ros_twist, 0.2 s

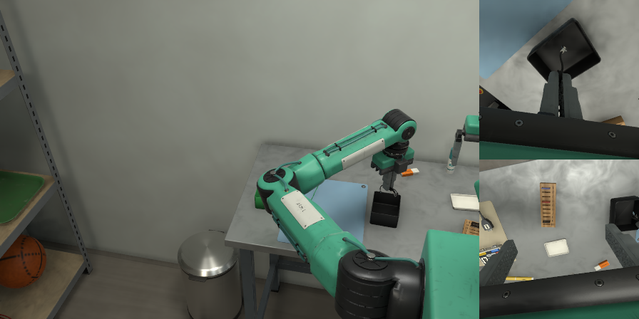R 547 2 311, 0 0 -100, 0 100 0, 110. L 638 202 128, 0 1 -100, 65 -76 0, 3. Camera -522 286 1093, 76 24 -61, 26 -96 -6

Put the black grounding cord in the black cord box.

right_twist: {linear: {x: 0.000, y: 0.000, z: 0.000}, angular: {x: 0.00, y: 0.00, z: 0.00}}
right_gripper: {position: 0.110}
left_twist: {linear: {x: 0.012, y: -0.013, z: -0.050}, angular: {x: 0.04, y: 0.00, z: -0.40}}
left_gripper: {position: 0.000}
